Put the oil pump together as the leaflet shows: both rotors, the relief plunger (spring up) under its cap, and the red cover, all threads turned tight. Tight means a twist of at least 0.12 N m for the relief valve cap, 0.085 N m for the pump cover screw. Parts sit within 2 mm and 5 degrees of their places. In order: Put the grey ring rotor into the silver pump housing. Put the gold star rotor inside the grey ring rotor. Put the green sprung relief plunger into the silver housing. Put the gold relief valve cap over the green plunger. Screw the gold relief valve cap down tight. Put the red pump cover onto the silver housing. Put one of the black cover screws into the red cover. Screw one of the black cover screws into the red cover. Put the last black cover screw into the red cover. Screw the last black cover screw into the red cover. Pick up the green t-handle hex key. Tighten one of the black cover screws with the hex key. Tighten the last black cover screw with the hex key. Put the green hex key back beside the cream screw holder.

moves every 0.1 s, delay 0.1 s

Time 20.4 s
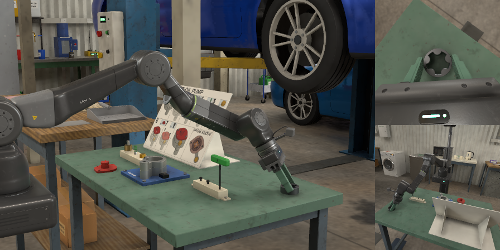C511 R577619621551585486474500404056e470525607

R468468514500495501500
R459470518500494501500
R454475519500493501500
R452480521500493501500
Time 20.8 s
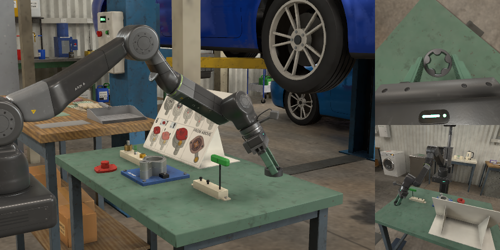C511 R561607628551585491482500402056e459505609

R451482522500493501500
R450485522500492501500
R449486522500492500500
R449488522501492500500
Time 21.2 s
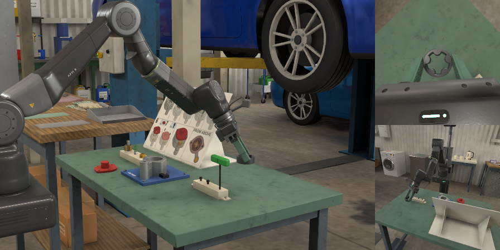C511 R540600638551586496494500400056e446490611

R449489523501492501500
R449490522500493501500
R449492522500493500500
R449493523500492500500
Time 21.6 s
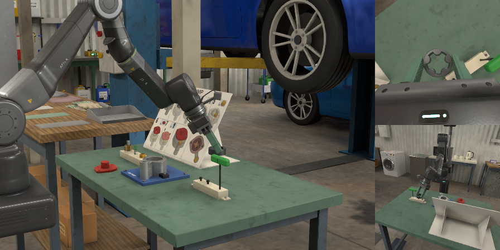C511 R521597646551586502503500400056e437483613

R449494522500492500500
R449495522500492500500
R448497522500492500500
R448499523501492499500
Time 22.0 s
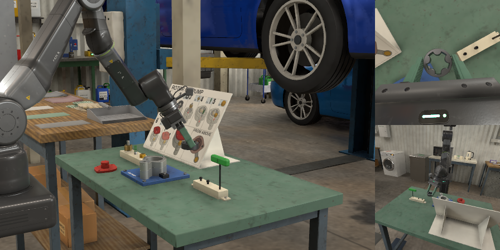C511 R496594657551586508517500401056e422474615

R449501523501493499500
R452506521500494500500
R457510519500494500500
R469513513
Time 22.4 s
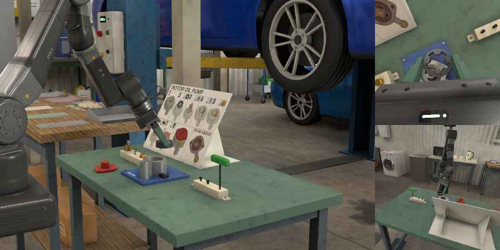C511 R477596666551585513525500403056e414472618

R482513507501498500500
R493508503
hold
hold
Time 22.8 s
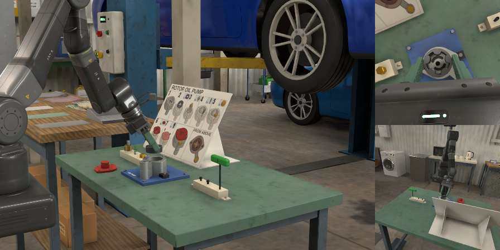C511 R470601669551585515528500404056e413474621

hold
hold
hold
R500499499
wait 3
R500500498
R500502498
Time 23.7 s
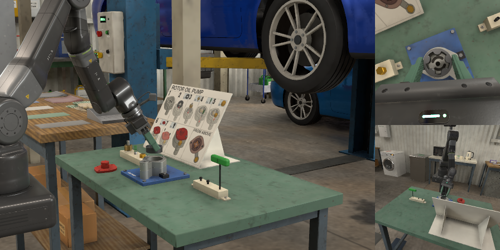C511 R471601669551585515528500404056e413474621

R500504499
R500505499
R499505499
R499504498
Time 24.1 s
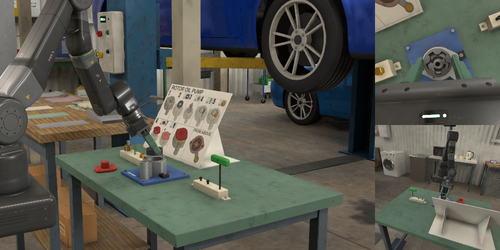C511 R471603669551585515528500404056e414475622

R499504499
R500505499
R500505499
R500504498
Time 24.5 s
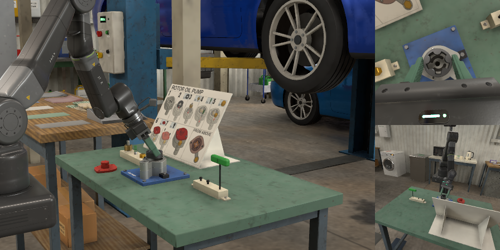C511 R471606669550585515528500404056e416477624

R499504498
R499504499
R499505499
R500503499
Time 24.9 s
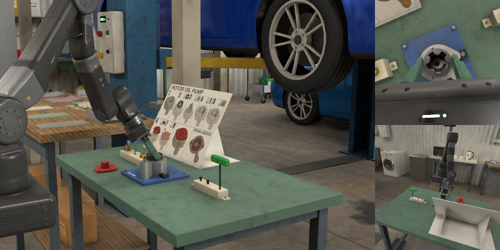C511 R471608669551585515528500404056e418479625

R500501499
hold
R499499499500499500500
hold
hold
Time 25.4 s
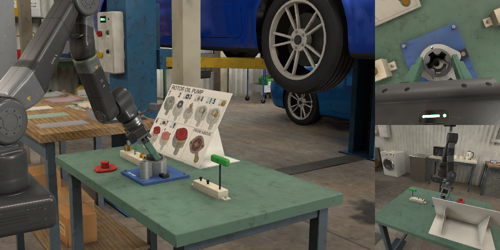C511 R471609669550585515529500404056e418479625

R500500499500500499510
R500500499500500500509
hold
hold
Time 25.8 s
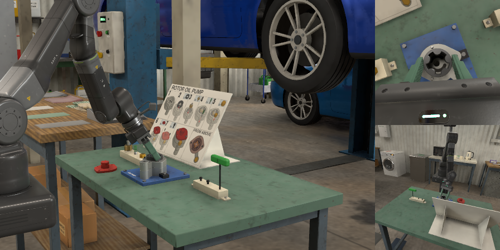C511 R471609669550585515529500404056e418479625

hold
hold
hold
hold
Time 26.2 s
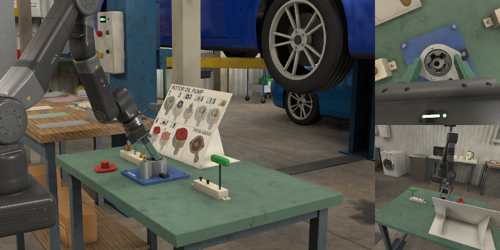C511 R471609669550585515529500404065e418479625

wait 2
R498492502
R495486508500499500470
R488484523500497500500
R482487537500496500500
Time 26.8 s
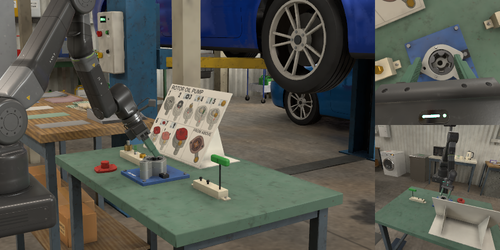C511 R468605674550585516531500405059e413477625

R478490546499494500500
R476493549499493501500
R476495549500493501500
R476495549500493500500
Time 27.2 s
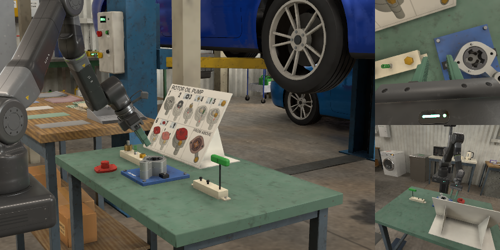C511 R460602692548586519538500408035e405479632

R477496549500493500500
R476497549500493501500
R476499549500493501500
R477500549501493500500
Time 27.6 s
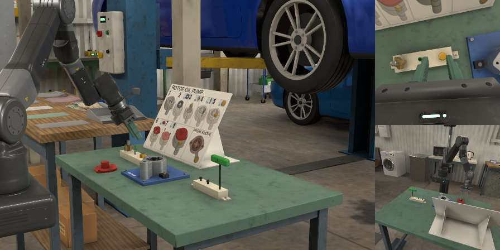C511 R449601714545586524548499412035e397485640

R478502546501493500500
R480503542501494500500
R485505531500496500500
R490507518500498500500
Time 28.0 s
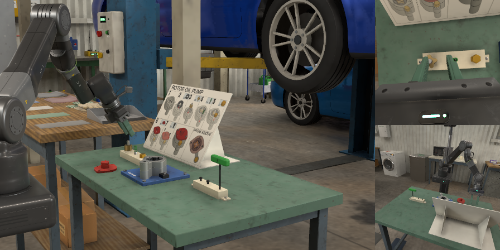C511 R440603735542586528556499417035e391495650

R496504507
R499500501
hold
hold
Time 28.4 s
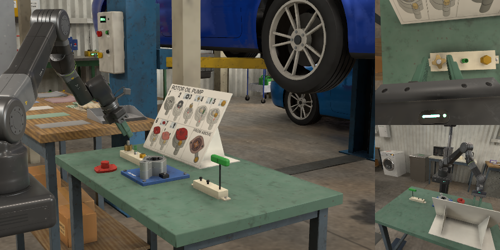C511 R439604737542586528557500418035e390497652

R500507498
R501516498
R501519498
R500516498
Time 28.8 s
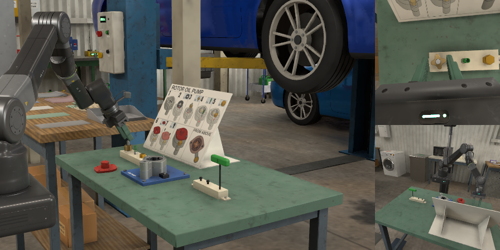C511 R439609737542586528557500418035e391499653

R499508498
hold
R500499499
R500499499501500500465
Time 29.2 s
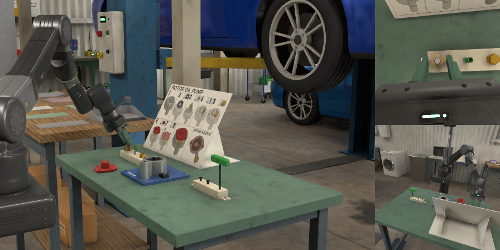C511 R439612736542586529557500418035e391502654

hold
hold
hold
hold
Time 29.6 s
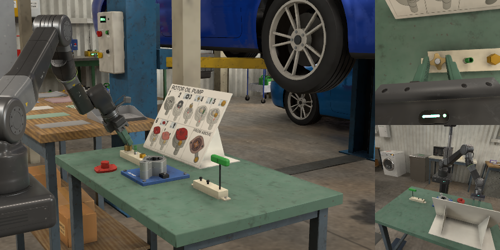C511 R439612736542586529557501417012e391502654

hold
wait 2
R500491499
R500481498
R501471495
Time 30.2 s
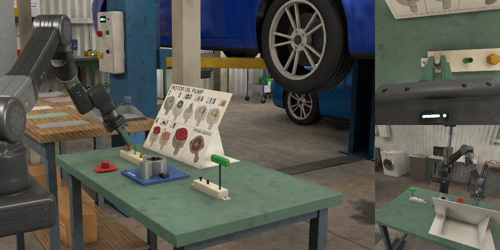C511 R439610736542586529557500418011e391500653

R504466489500501500500
R510466476500502500500
R515470464500503500500
R519477456500504500500
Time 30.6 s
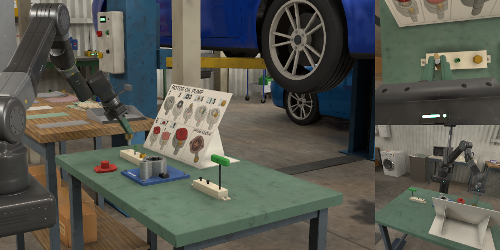C511 R441598732542586529555500417011e392491647

R521484453500504500500
R521489452500504500500
R521492451499504500500
R521494451499504500500
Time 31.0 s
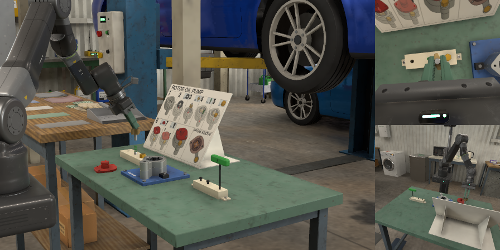C511 R450591712543586526551501414011e396479635

R521497451500504500500
R521499450500504499500
R522501450500504499500
R521503451500504500500
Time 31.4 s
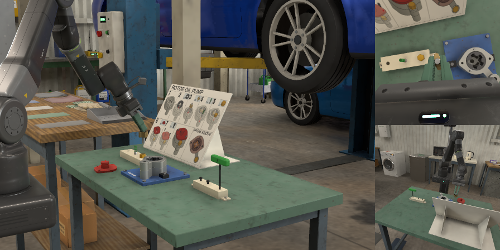C511 R461590688546586523545500411011e403471623

R520506454500504500500
R516510463500503500500
R511514474500502500500
R505516486
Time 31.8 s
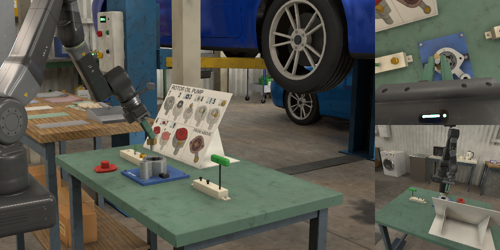C511 R469594671546586521541500409011e410470617

R501515495
R499509499
hold
R499498499
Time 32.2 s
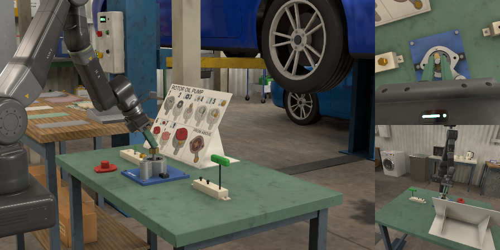C511 R470600669546586520540500408011e413472619

hold
hold
R500501499
R500503499
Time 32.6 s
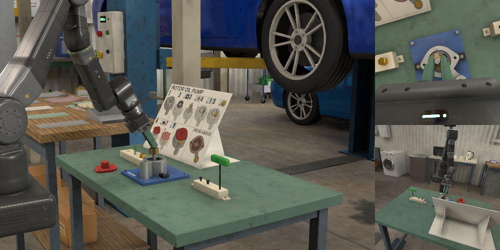C511 R470600669546586521540500408011e413472619

R499504499
R499505499
R499505499
R500505499
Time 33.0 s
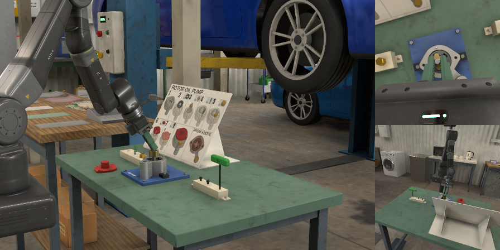C511 R469602669546586520540500408011e415474620

R500504499
R500504499
R499504498
R499504498
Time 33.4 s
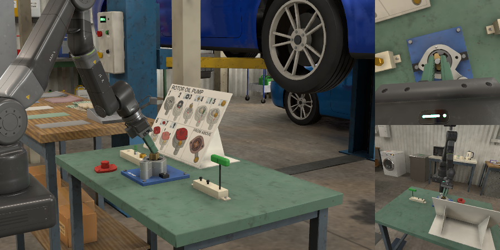C511 R470604669547586520540500408011e416475621

R500505499
R500505499
R499505499
R499504499
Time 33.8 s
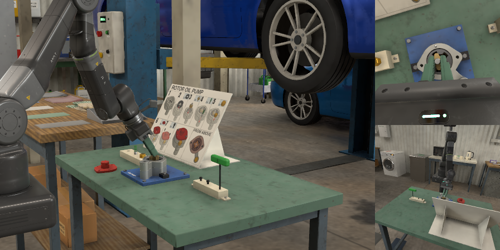C511 R470607669546586520540500408011e419477622

R500504499
R500503499
hold
hold
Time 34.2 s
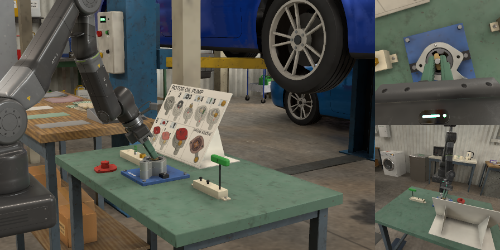C511 R470609669546586521540500408011e420478622

R499499499500499500513
hold
hold
hold
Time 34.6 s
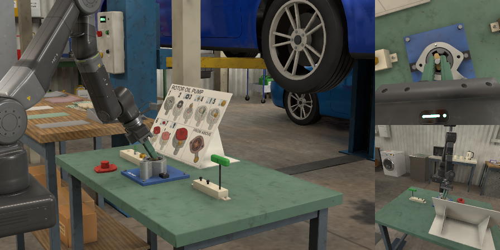C511 R469609669546586521541500409013e420478622

hold
hold
R500490499
R499481501500500500508
R494478513500497500500
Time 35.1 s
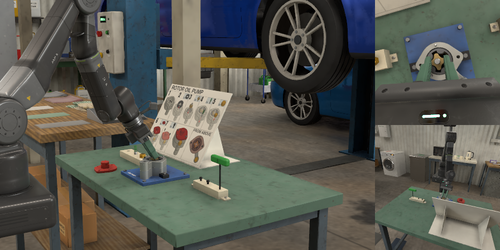C511 R470606669546586521541500409032e417476621

R489480527500494500500
R483486539499491501500
R479492547499489501500
R477498551499488501500
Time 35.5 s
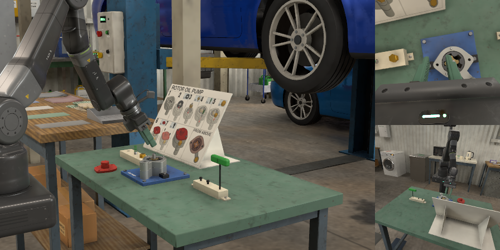C511 R466599680544587524548500412032e410474624

R478501551499488501500
R479503551500488500500
R479505550500488500500
R480507548500489500500
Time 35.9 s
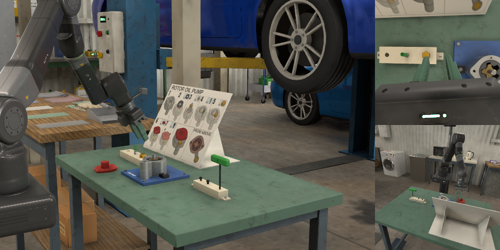C511 R455600706537587531565500424032e401482636

R481509543501490500500
R487511530501493500500
R492510518500496500500
R496506508500498500500
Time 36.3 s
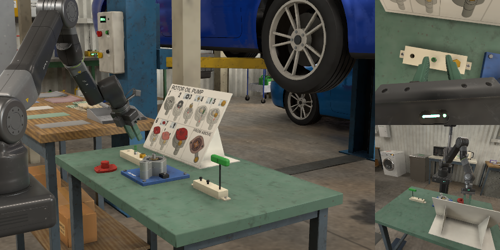C511 R448605722533588536574500433032e399490644

hold
hold
hold
R501506498
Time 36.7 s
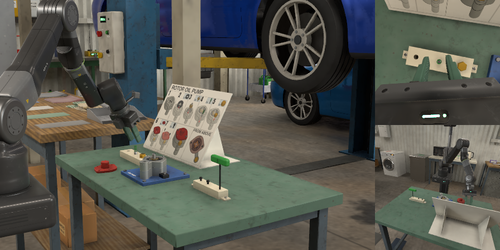C511 R447606723532588536575500433032e399490645

R501513497
R501515497
R500512499
R499507499
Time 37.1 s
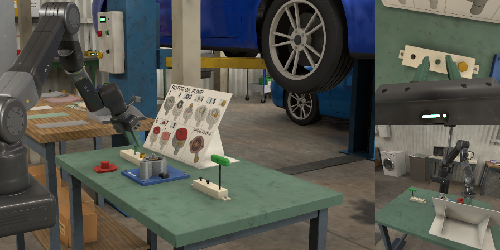C511 R448611723532588536575500433032e400493647

hold
hold
R500499499501500500468
R500499499
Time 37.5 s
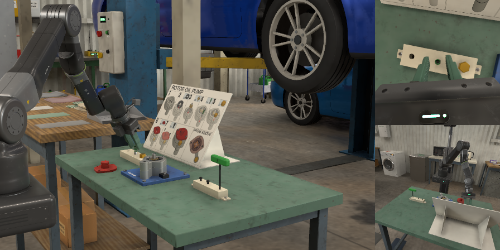C511 R448613723532588536575500433032e400494647

hold
hold
hold
hold
hold
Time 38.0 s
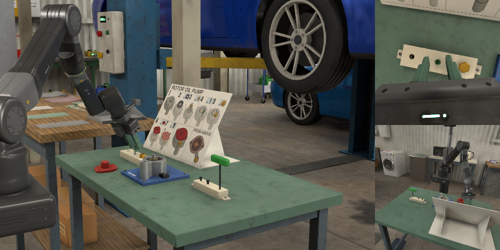C511 R448613723532587537575500433026e400494647

hold
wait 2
R500490498
R500480496
R503475484499503500500
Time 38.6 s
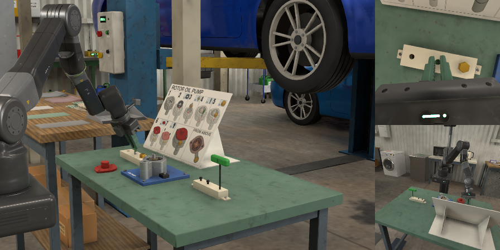C511 R448610723532587537575501433010e400491645

R506475469499507501500
R509477456500511501500
R511481448499514501500
R512485445499515501500
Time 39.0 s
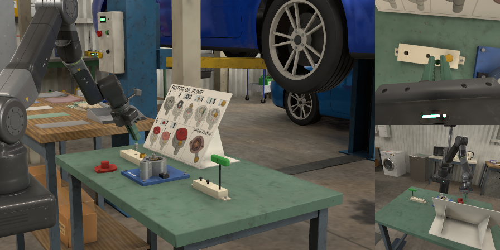C511 R450602711535588533568501427010e400483638

R512488444499515500500
R511490443499514500500
R511491442500514500500
R512493442500515499500
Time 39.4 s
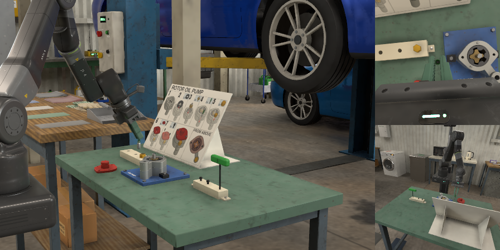C511 R456596685541588523548500412010e402471623

R512495443500515499500
R511497445500514499500
R510499449501512499500
R507503462500508499500
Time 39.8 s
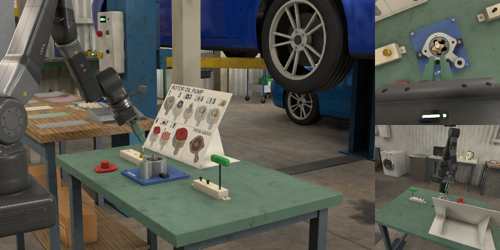C511 R461594663545588515531500405010e405467615

R504506476500504499500
R502505489
R500502496500501500500
hold
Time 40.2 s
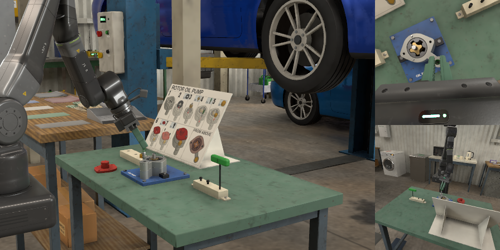C511 R463596652548587512523500403010e408466611

hold
hold
R500502499
R500504499
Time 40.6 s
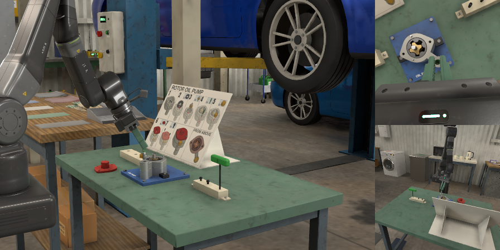C511 R463596652548587511523500403010e409466611

R500505500
R500505500
R500505499
R499505498
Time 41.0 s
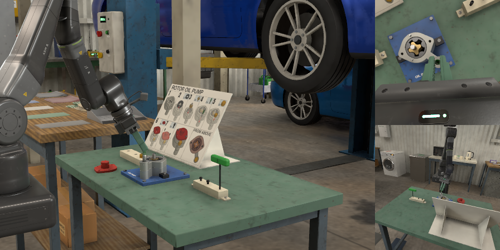C511 R463599652548587511523500403010e411467612

R499505499
R500505499
R500504499
R499504499
